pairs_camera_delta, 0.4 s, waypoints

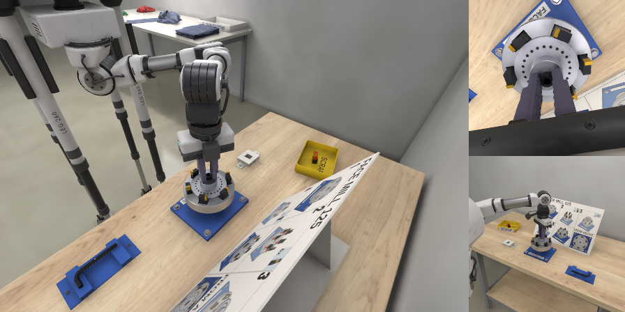R -62 43 550, -2 77 64, 92 -23 31, 15. Base. Camera 1329, 2 -77 -64

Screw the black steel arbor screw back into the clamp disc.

position x=-1 y=+0 z=+0 rotation rx=+0.1 ry=+0.5 rz=+0.7 grip=+10 | base forward=+0 left=+0 turn_left=+0.0
